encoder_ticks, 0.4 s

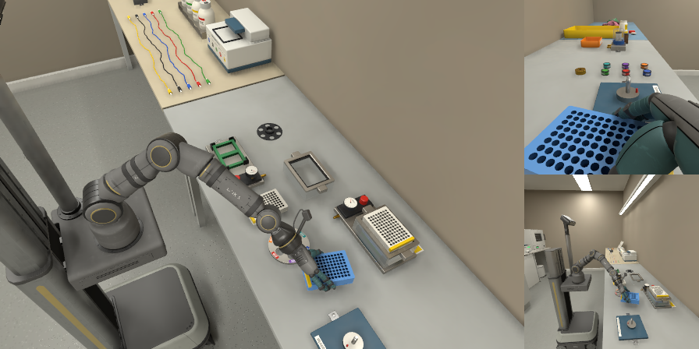R joints 9 47 -40 83 -11 10 107, 545 -424 912, 67 -20 -71, -29 -96 0, 81, tips 14 -10 103, 18 91 104, 3 84 105. Torso joints 475. Base. Camera 175 -756 1820, 30 59 -75, 90 -45 1
2149,2583,1587,2987,1923,2161,3260,81,14,-10,103,18,91,104,3,84,105,475,0,0,2048

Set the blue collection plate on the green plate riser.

1752,2632,1283,3093,1939,2523,3621,72,12,-1,104,17,77,107,3,76,105,476,0,0,2048
